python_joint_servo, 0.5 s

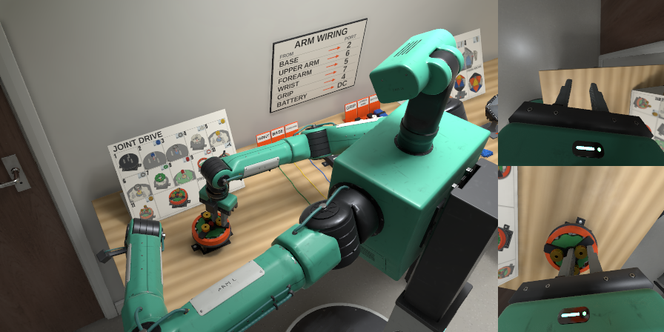R joints 57 -9 -75 77 -127 100 156, 495 186 910, -1 0 -100, -98 -21 1, 24. L joints 67 82 -87 114 -121 66 -77, 509 504 945, 30 17 -94, 86 -48 18, 36. Torso joints 720. Base. Camera -192 769 1996, 50 -52 -69, -72 -70 1
right.servo_j([0.987, -0.149, -1.304, 1.352, -2.220, 1.742, 2.717])
right.gripper.move(0.024)
left.servo_j([1.166, 1.437, -1.512, 1.996, -2.117, 1.147, -1.349])
left.gripper.move(0.036)
torso.move(0.720)
base.move(0.000, 0.000, 0.000)

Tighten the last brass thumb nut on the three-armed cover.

right.servo_j([1.098, -0.127, -1.437, 1.354, -2.071, 1.642, 1.726])
right.gripper.move(0.039)
